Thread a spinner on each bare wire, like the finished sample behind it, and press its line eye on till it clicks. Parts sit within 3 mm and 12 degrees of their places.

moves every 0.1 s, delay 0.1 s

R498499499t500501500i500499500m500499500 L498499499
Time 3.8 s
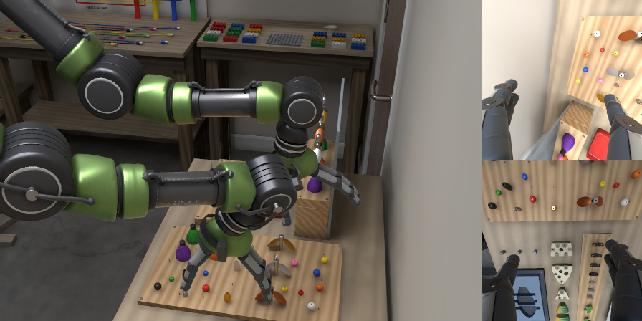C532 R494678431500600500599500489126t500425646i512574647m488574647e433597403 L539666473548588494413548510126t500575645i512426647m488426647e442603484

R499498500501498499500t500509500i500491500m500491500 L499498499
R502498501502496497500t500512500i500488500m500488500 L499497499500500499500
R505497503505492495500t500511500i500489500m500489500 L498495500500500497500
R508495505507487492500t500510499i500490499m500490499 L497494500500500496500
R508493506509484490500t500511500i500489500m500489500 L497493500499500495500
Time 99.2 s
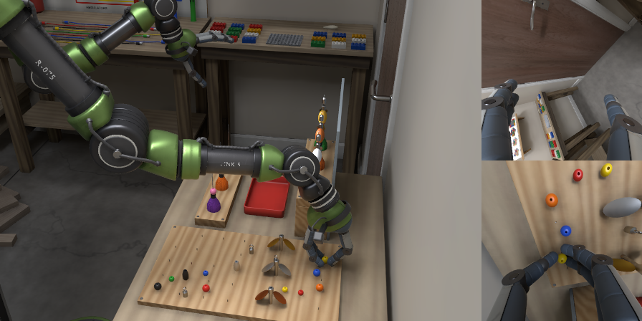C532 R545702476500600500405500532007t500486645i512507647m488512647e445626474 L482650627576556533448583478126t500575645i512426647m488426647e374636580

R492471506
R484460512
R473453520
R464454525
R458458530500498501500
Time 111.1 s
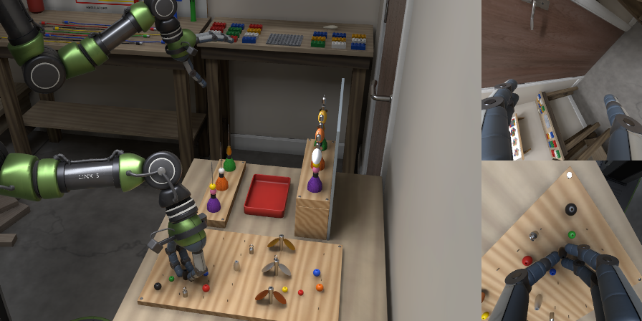C532 R473702466495600505432493573003t500489645i512513647m488506646e378637467 L482650627576556533448583478126t500575645i512426647m488426647e375636580

R500485501
R501473508
R503460517
R506452529500498500500
R508451538500496500500
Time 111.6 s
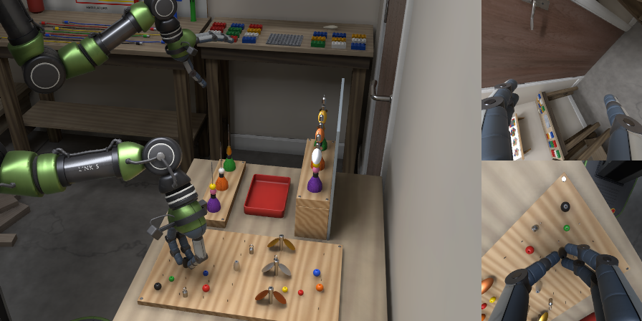C532 R473693469495600505432493573003t500489645i512513647m488506646e378637467 L482650627576556533448583478126t500575645i512426647m488426647e375636580

R509454546501493500500
R509458550501490501500
R510462552501488501500
R511464554500488501500
R511467556500488500500
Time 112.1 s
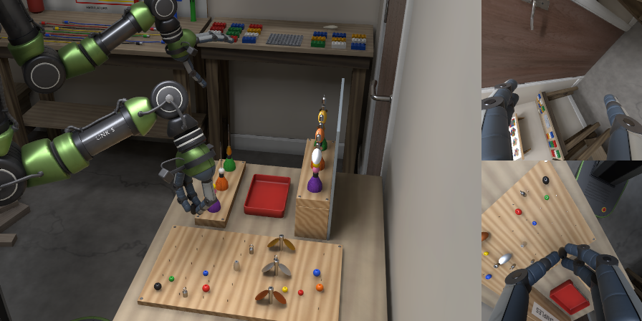C532 R477673489495600504424493564003t500489645i512513647m488506646e389639466 L482650627576556533448583478126t500575645i512426647m488426647e375636580

R512469558501488500500
R512473558501487500500
R512475559501487500500
R512478560500487500500
R512482562500488500500
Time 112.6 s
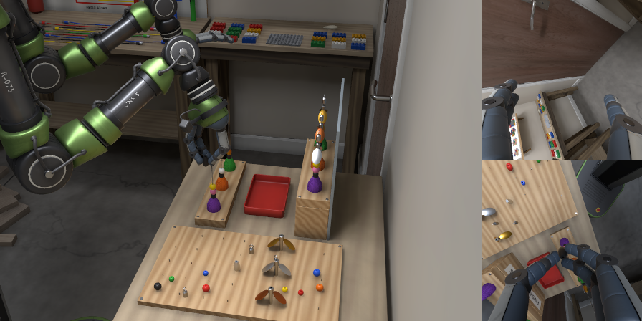C532 R483660515494600503413493548003t500489645i512513647m488506646e406638476 L482650627576556533448583478126t500575645i512426647m488426647e375636580

R512489562501490500500
R512497559501493500500
R509508547
R506516533
R502517517
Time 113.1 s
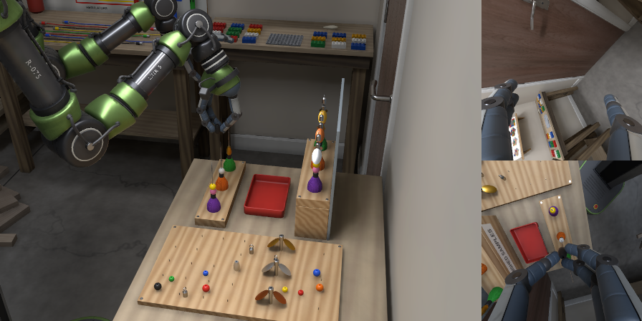C532 R488657542493600502407493536003t500489645i512513647m488506646e419634491 L482651627576556533448583478126t500575645i512426647m488426647e375636580

R501513506
R500508500
R499505499
hold
hold
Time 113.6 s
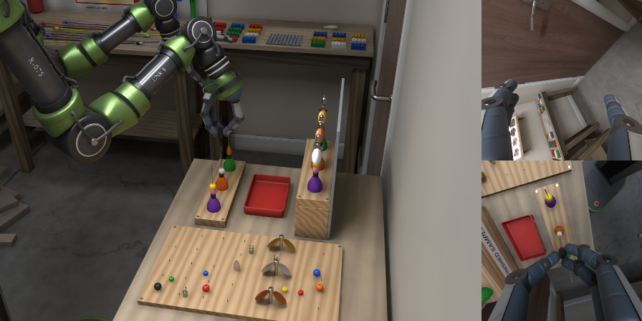C532 R489662547494600502407493536003t500489645i512513647m488506646e419633493 L482650627576556533448583478126t500575645i512426647m488426647e374636580

hold
hold
hold
R499503499
R499507499
R499508499
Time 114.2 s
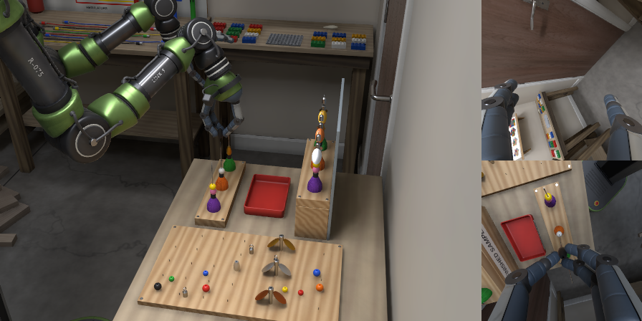C532 R489663547494600502407493536003t500489645i512513647m488506646e419633493 L482650627576556533448583478126t500575645i512426647m488426647e374636580

R500506499
R500505499
R499504499
R499504499
R499503499
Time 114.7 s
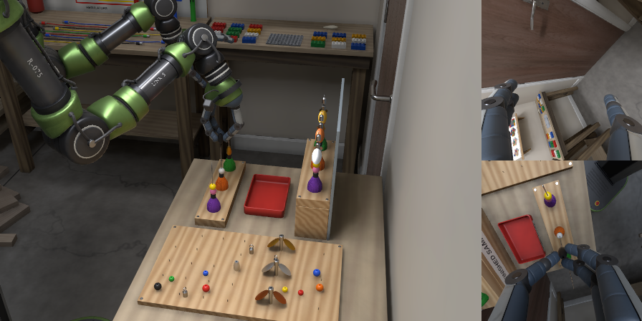C532 R489666547494600502407493536003t500489645i512513647m488506646e418634492 L482650627576556533448583478126t500575645i512426647m488426647e374636580

hold
hold
hold
R499505499
R499512499
R499522499
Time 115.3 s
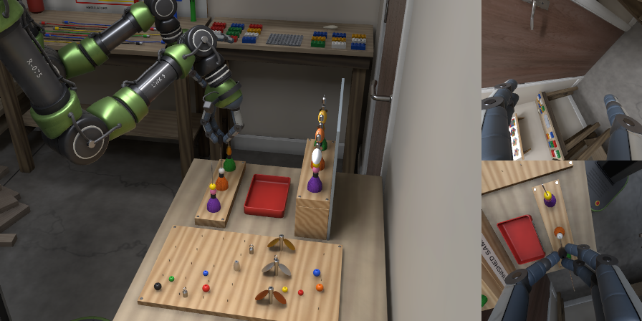C532 R489667547494600502407493536003t500489645i512513647m488506646e418634492 L482650627576556533448583478126t500575645i512426647m488426647e374636580

R499528499
R499531499
R499531499
R499527499
R499520499
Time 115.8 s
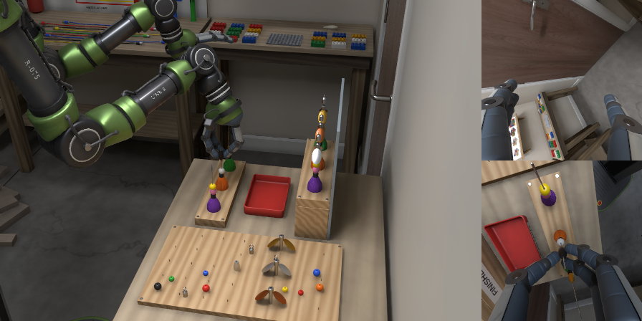C532 R489680547493600502407493536003t500489645i512513647m488506646e417635490 L482650627576556533448583478126t500575645i512426647m488426647e375636580

R499511499
hold
hold
R499500500
hold
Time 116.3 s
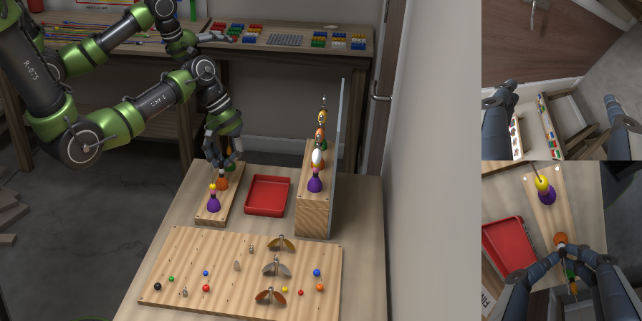C532 R489685547494600502407493536003t500489645i512513647m488506646e416635489 L482650627576556533448583478126t500575645i512426647m488426647e375636580

hold
hold
Rt500501500
Ri500499500
Rt500499500i500501500m500501500
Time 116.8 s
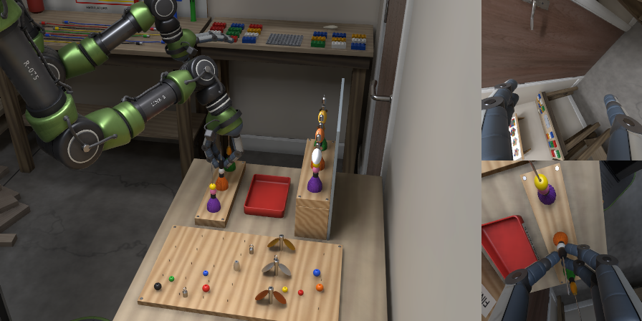C532 R489685547494600502407493536003t500489645i512513647m488506646e416635489 L482650627576556533448583478126t500575645i512426647m488426647e375636580

Rt500498500i500503500m500503500
Rt500496500i500504500m500504500
Rt500495500i500505500m500505500
Rt500493500i500505500m500510501
Ri500502500m500509501
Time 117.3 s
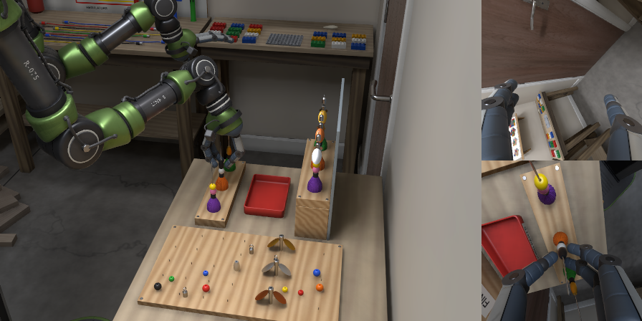C532 R489685547494600502407493536012t500485646i512517647m488510646e416635489 L482650627576556533448583478126t500575645i512426647m488426647e375636580

hold
hold
R500498499m500502500
R500493499
R500485499
